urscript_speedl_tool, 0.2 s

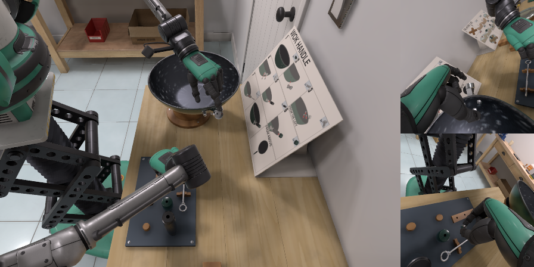R -96 568 291, 1 100 0, -64 1 77, 0, tips 15 36 124, 16 56 125, 7 45 63, -10 43 56, -22 42 51. L 17 469 486, 21 94 -27, -62 34 71, 56, tips 15 2 124, 15 -95 125, 6 -43 74, -10 -41 66, -22 -39 59. Base. Camera 646, -1 78 62, 100 1 0

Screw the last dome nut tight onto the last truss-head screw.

speedl(in_tool([-0.031, 0.026, -0.018, -0.03, -0.04, 0.72]), a=5) # right
rq_move(255) # right
set_thumb([0.000, 0.000, 0.000]) # right
set_index([0.000, 0.000, 0.000]) # right
set_middle([0.000, 0.000, 0.000]) # right
set_ring([0.000, 0.000, 0.000]) # right
set_little([0.000, 0.000, 0.000]) # right
speedl(in_tool([-0.002, 0.006, 0.003, 0.07, 0.05, 0.12]), a=5) # left
rq_move(108) # left
set_thumb([0.000, 0.000, 0.000]) # left
set_index([0.000, 0.000, 0.000]) # left
set_middle([0.000, 0.000, 0.000]) # left
set_ring([0.000, 0.000, 0.000]) # left
set_little([0.000, 0.000, 0.000]) # left
set_base([0.000, 0.000, 0.00])
